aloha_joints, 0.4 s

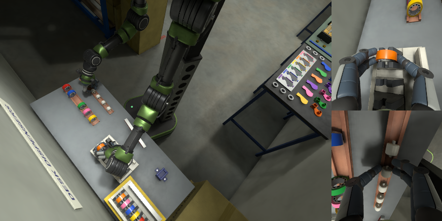R joints -23 -4 84 13 -42 160, 455 -42 876, 0 0 -100, -80 -60 0, 22, tips 0 -20 145, 12 19 147, -12 20 147. L joints 38 18 54 26 -108 -39, 497 356 913, 49 -57 -66, -87 -36 -32, 41, tips 0 29 145, 12 -28 147, -12 -28 147. Torso joints 828. Base. Camera 437 651 1916, -32 -34 -89, -90 40 17
[0.664, 0.317, 0.945, 0.451, -1.893, -0.681, 0.32, 0.000, 0.029, 0.145, 0.012, -0.028, 0.147, -0.012, -0.028, 0.147, -0.404, -0.068, 1.473, 0.229, -0.730, 2.790, 0.18, 0.000, -0.020, 0.145, 0.012, 0.019, 0.147, -0.012, 0.020, 0.147, 0.828, 0.000, 0.000, 0.000]

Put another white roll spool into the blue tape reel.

[0.672, 0.207, 1.187, 0.469, -1.939, -0.671, 0.40, 0.000, 0.035, 0.145, 0.012, -0.034, 0.147, -0.012, -0.034, 0.147, -0.402, -0.067, 1.470, 0.231, -0.728, 2.787, 0.11, 0.000, -0.015, 0.144, 0.012, 0.015, 0.145, -0.012, 0.015, 0.145, 0.828, 0.000, 0.000, -0.001]
